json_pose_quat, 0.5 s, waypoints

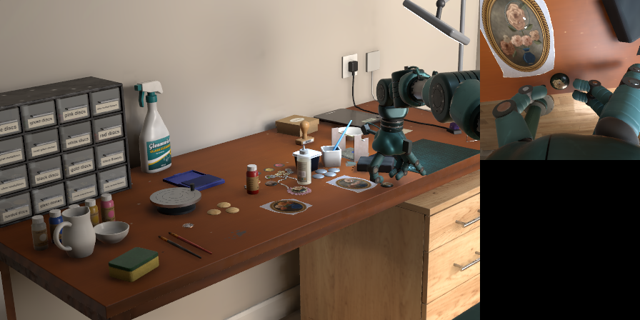R 727 -415 767, 8 -2 -100, -11 -99 1, 39, tips 0 -30 128, 35 102 130, 12 27 131, -12 28 131, -35 102 130. Camera -474 1173 1448, 72 -63 -30, -67 -74 -4
{"arm": {"position": [0.727, -0.415, 0.767], "rotation": [0.006, 0.998, -0.054, 0.038], "gripper": 0.039, "thumb": [0.000, -0.030, 0.128], "index": [0.035, 0.102, 0.130], "middle": [0.012, 0.027, 0.131], "ring": [-0.012, 0.028, 0.131], "little": [-0.035, 0.102, 0.130]}}

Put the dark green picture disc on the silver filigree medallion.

{"arm": {"position": [0.729, -0.416, 0.748], "rotation": [0.003, 0.998, -0.054, 0.042]}}
